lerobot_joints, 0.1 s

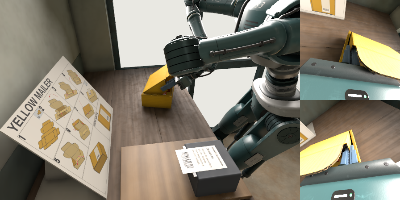R joints 97 25 -133 132 -164 83 134, 428 -99 916, 80 6 -60, -1 -99 -11, 2. L joints 84 26 -118 130 -163 96 126, 422 86 918, 80 5 -59, 13 -99 10, 2. Torso joints 413. Base. Camera 314 782 1296, 20 -82 -53, -97 -22 -3
{"right_j1.pos": 97.2, "right_j2.pos": 24.9, "right_j3.pos": -132.7, "right_j4.pos": 132.2, "right_j5.pos": -164.3, "right_j6.pos": 83.3, "right_j7.pos": 134.5, "right_grip.pos": 2, "left_j1.pos": 83.6, "left_j2.pos": 25.6, "left_j3.pos": -117.9, "left_j4.pos": 130.1, "left_j5.pos": -163.2, "left_j6.pos": 96.3, "left_j7.pos": 126.2, "left_grip.pos": 2, "t1.pos": 412.8, "forward.pos": 0.0, "left.pos": 0.0, "turn_left.pos": 0.0}

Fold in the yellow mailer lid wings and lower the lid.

{"right_j1.pos": 105.2, "right_j2.pos": 12.3, "right_j3.pos": -145.1, "right_j4.pos": 131.9, "right_j5.pos": -164.3, "right_j6.pos": 83.2, "right_j7.pos": 151.1, "right_grip.pos": 3, "left_j1.pos": 89.7, "left_j2.pos": 18.9, "left_j3.pos": -128.2, "left_j4.pos": 129.2, "left_j5.pos": -164.0, "left_j6.pos": 96.7, "left_j7.pos": 137.0, "left_grip.pos": 3, "t1.pos": 412.4, "forward.pos": 0.0, "left.pos": 0.1, "turn_left.pos": 0.0}
